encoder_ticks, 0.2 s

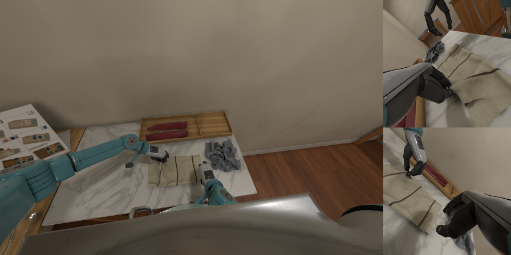R joints -17 18 -48 122 -40 -67 56, 272 -86 939, 18 0 -98, 98 -1 18, 36, tips 15 22 124, 21 72 125, 4 72 125. L joints 49 33 -85 74 98 -41 -69, 396 118 879, 0 0 -100, 1 100 0, 0, tips 14 -43 123, 22 -55 125, 4 -53 123. Torso joints 494. Base. Camera 96 -10 1543, 60 -8 -79, -13 -99 0
1855,2254,1505,3435,1591,1283,2690,36,15,22,124,21,72,125,4,72,125,2603,2425,1077,2886,3168,1580,1257,0,14,-43,123,22,-55,125,4,-53,123,494,0,0,2048

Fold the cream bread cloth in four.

1855,2254,1505,3434,1592,1283,2690,36,15,21,124,21,72,125,4,72,125,2612,2453,1071,2938,3151,1581,1293,0,19,-72,107,19,-34,115,5,-45,119,494,0,0,2048
